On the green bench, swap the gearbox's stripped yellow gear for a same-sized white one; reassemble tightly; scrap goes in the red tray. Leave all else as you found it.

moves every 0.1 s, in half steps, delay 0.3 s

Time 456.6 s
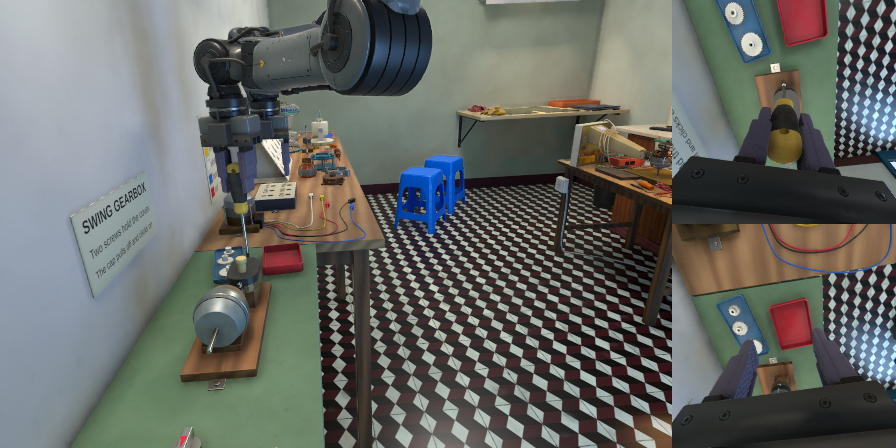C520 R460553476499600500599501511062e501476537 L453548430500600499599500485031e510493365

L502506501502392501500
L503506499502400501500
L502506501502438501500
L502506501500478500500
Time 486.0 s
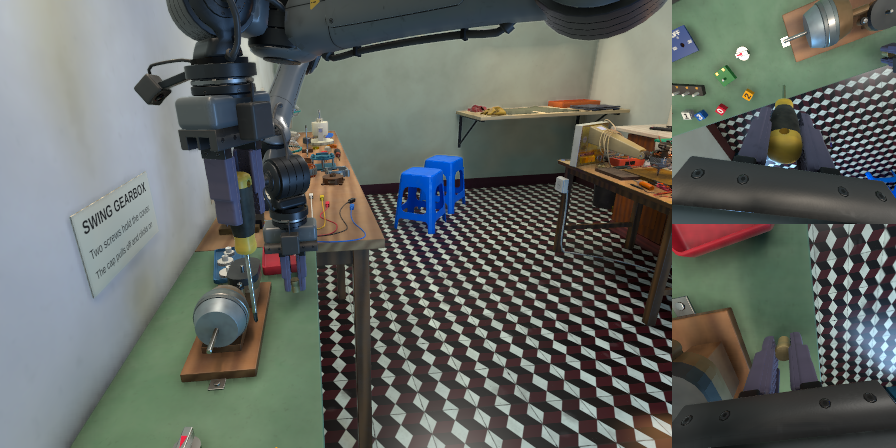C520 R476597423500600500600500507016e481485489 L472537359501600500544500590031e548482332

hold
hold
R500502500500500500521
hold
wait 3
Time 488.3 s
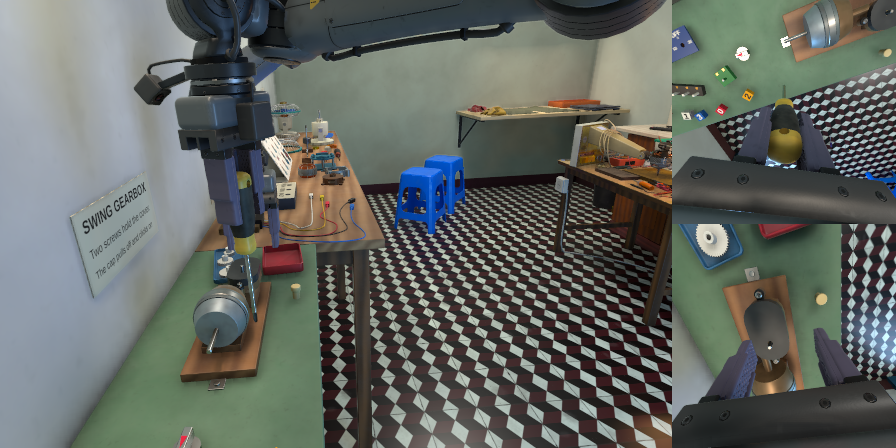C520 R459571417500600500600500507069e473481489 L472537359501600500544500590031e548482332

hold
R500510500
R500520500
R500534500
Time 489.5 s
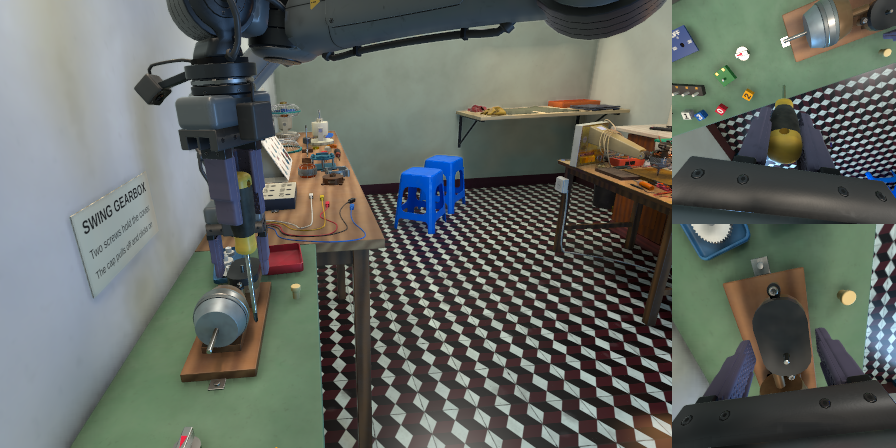C520 R454583415500600500600500507069e473481483 L472537359501600500544500590031e548482332

R500500500500500500460
R500500500500500500460
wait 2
R500500500500500500460
R500500500500500500490
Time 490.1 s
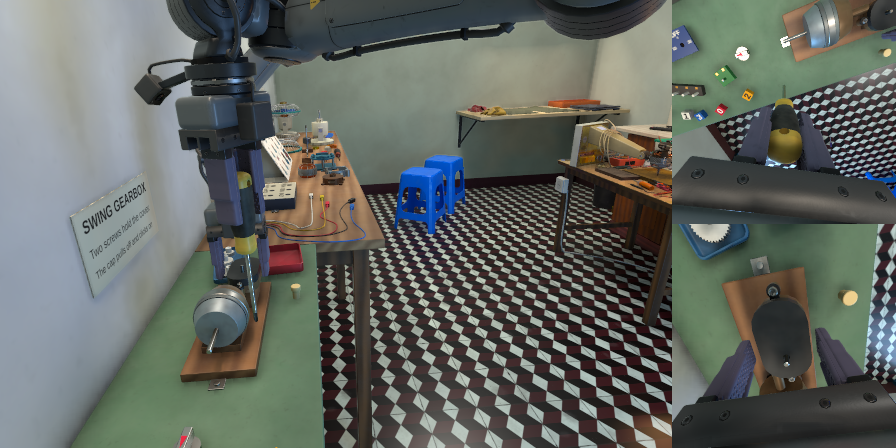C520 R454584415500600500600500507067e473481483 L472537359501600500544500590031e548482332

R500500500500500500490
R500500500500500500490
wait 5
R500498500
R500496500
R500494500
R500494500
hold
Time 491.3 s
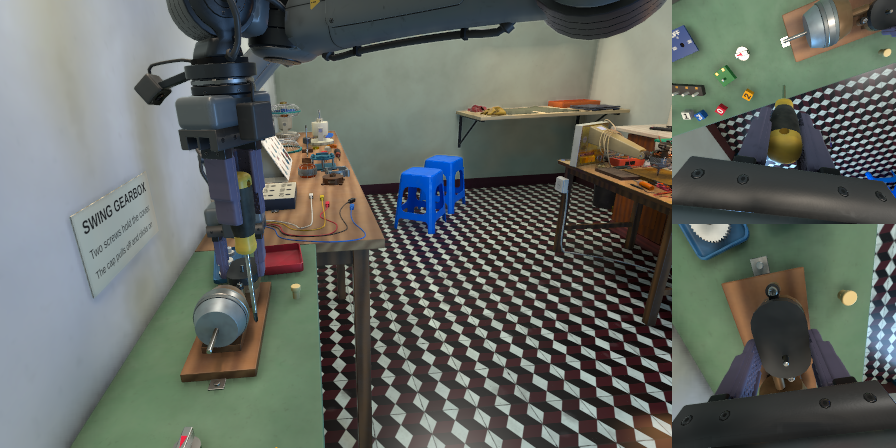C520 R454584415500600500600500507054e473481483 L472537359501600500544500590031e548482332

hold
hold
R500494500
R500486500
R500474500
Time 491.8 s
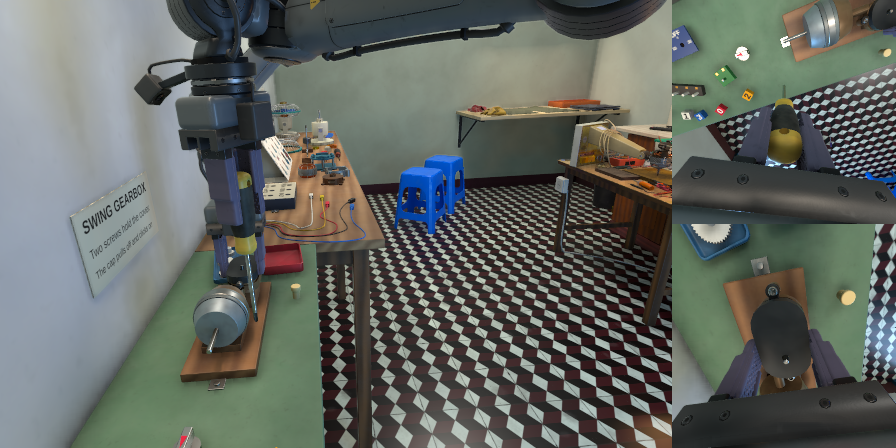C520 R454583415500600500600500507054e473481483 L472537359501600500544500590031e548482332

R500462500
R503456506500504500500
R508460518500510500500
R518472541501518498500
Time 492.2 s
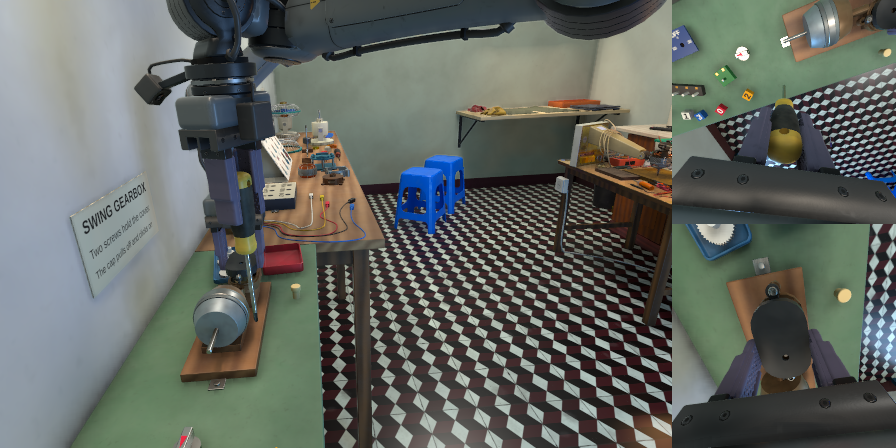C520 R454578415500600499600500507054e472481485 L472537359501600500544500590031e548482332

R525488556501526498500e521508559
R528502567502530501500
R529512570500534500500
R530526568500534500500
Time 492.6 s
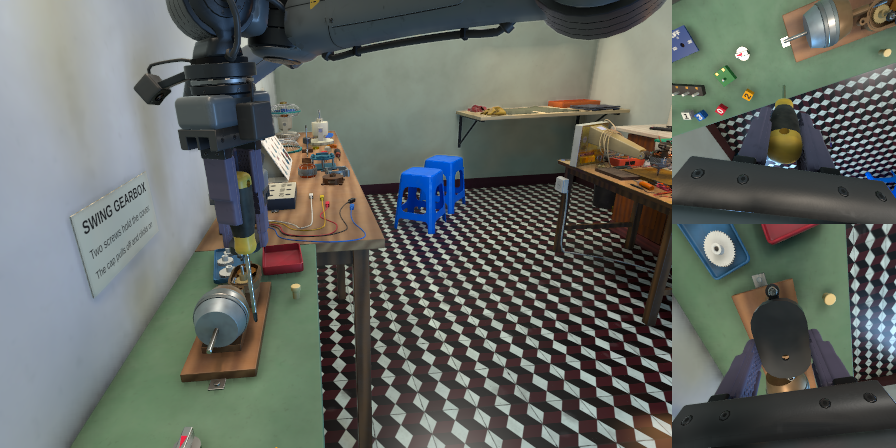C520 R457571421500600500600500497054e474482492 L472537359501600500544500590031e548482332

R529538565500534500500
R527544562500534500500
R526546559500534500500
R524548558500532500500
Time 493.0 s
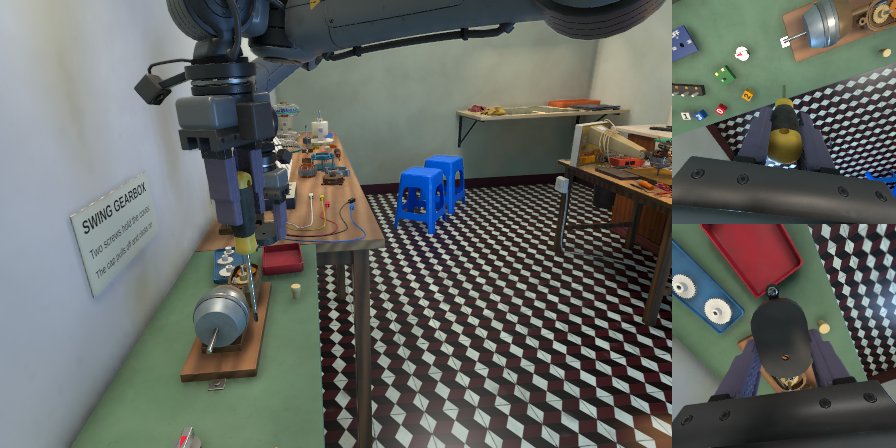C520 R463575437500600500596500472054e481483507 L472537359501600500544500590031e548482332

R521550551500528500500
R516548537499520502500
R510544519499512502500
R505534507500506500500
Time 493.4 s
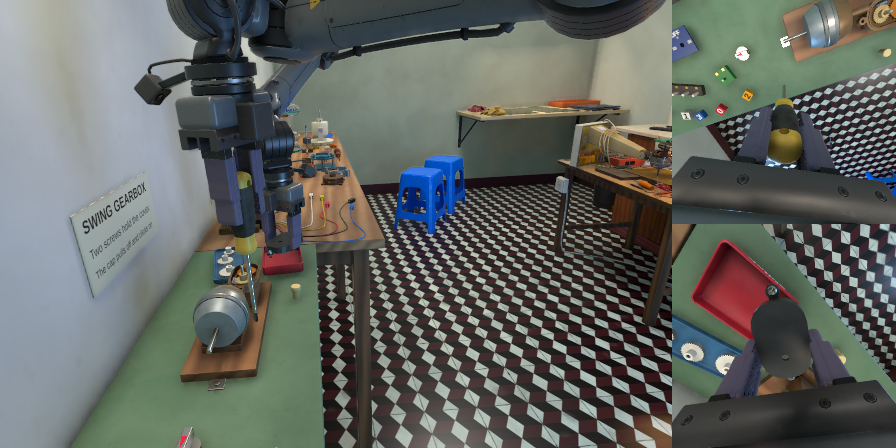C520 R468584448500600500587500451054e489483517 L472537359501600500544500590031e548482332

R499522502
R498514499
R500508500
hold
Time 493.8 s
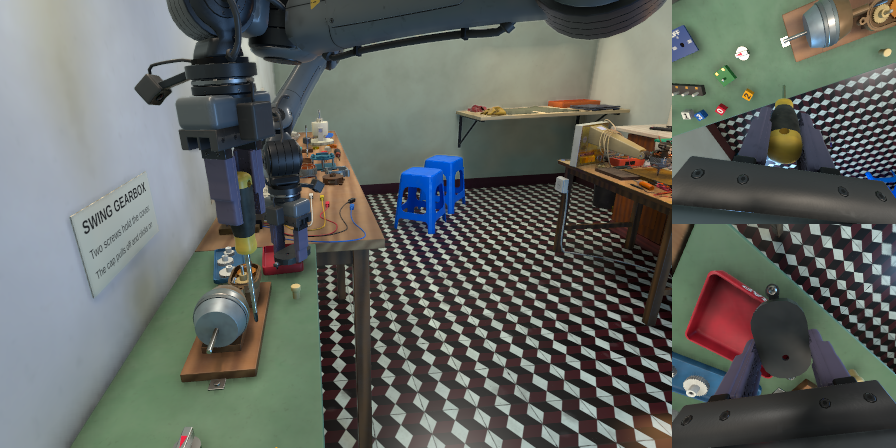C520 R471593454500600500581501442054e492483519 L473537359501600500544500590031e548482332

R500502500
hold
hold
R500502500500500500516
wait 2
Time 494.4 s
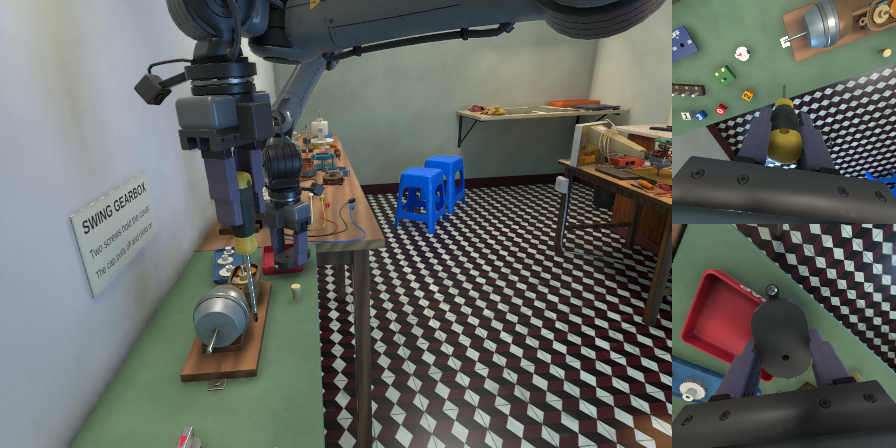C520 R471595454499600500581500442054e492484517 L472537359501600500544500590031e548482332

hold
hold
hold
R500494500
R500482500e494494510
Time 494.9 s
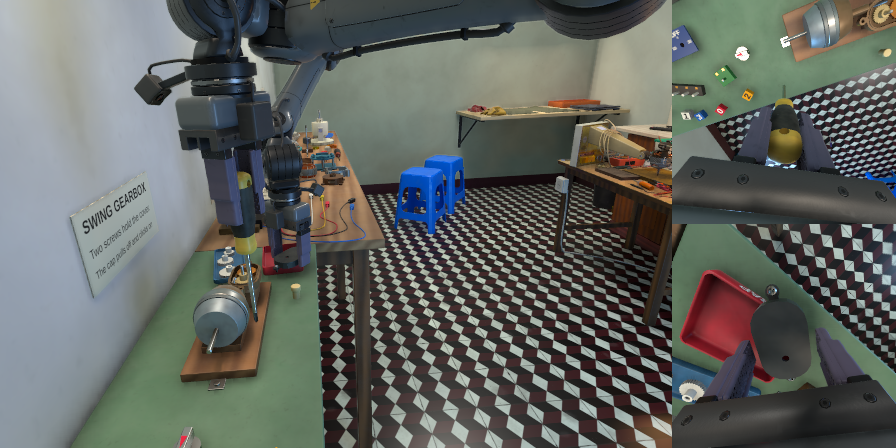C520 R471596454500600500581500441070e492484517 L472537359501600500544500590031e548482332

R498468496500496500500
R494452490500492500500
R490444478500484500460
R483446469500476500460
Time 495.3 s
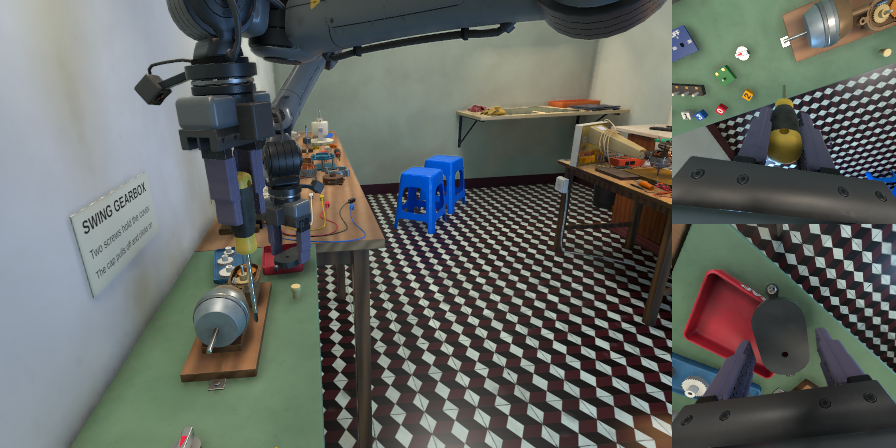C520 R471594453499600500581500442070e491483518 L473537359501600500544500590031e548482332

R479448460501472498460
R478450455501470498463
R477456452500468500500
R474462453500468500500
